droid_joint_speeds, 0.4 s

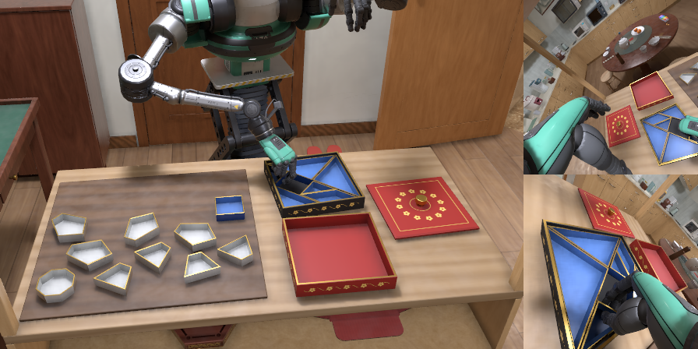R joints 70 48 -88 111 43 -53 44, 472 -72 28, -1 -2 -100, 85 52 -2, 8, tips 15 35 124, 23 57 126, 6 59 125, -10 42 57, -22 41 51. L joints 110 31 -57 99 74 -113 60, 459 86 474, 0 0 -100, -100 0 0, 96, tips 15 12 123, 21 -106 124, 4 -106 125, -13 -107 122, -28 -104 102. Torso joints 280. Base. Camera 1646 -591 965, -76 29 -59, 36 93 0

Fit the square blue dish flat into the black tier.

[0.01, 0.01, 0.01, 0.02, 0.01, -0.02, 0.00, 0.87, 0.000, 0.000, 0.000, 0.000, -0.003, 0.000, 0.000, -0.003, 0.000, 0.000, -0.004, 0.010, 0.000, -0.001, 0.010, 0.00, 0.00, 0.00, 0.00, 0.00, 0.00, 0.00, 0.00, 0.000, 0.000, 0.000, 0.000, 0.000, 0.000, 0.000, 0.000, 0.000, 0.000, 0.000, 0.000, 0.000, 0.000, 0.000, 0.000, 0.000, 0.000, 0.000]
